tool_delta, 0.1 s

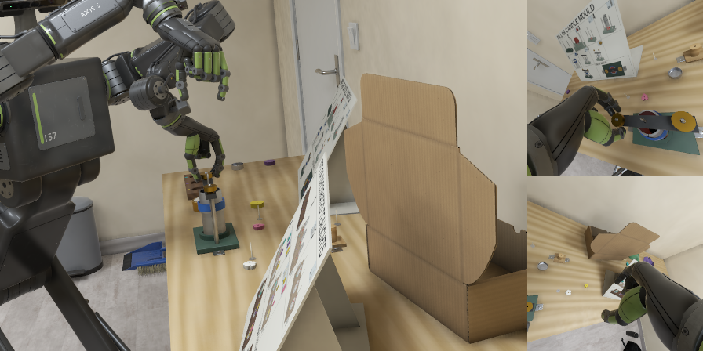R -128 174 1287, -7 99 -8, 92 3 -39, 39, tips 15 10 125, 15 83 125, 6 44 74, -10 41 66, -22 39 59. L -167 385 1537, 0 100 -1, -79 -1 -61, 29, tips 15 -24 125, 24 -68 126, 6 -69 125, -10 -40 66, -21 -39 60. Base. Camera 525, -3 25 97, 99 10 0

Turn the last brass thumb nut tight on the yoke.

R500500500500500500501t500500500i500500500m500500500r500500500l500500499 L500501499500499469491t500494500i500506500m500505500r499500499l500500500 B500500500
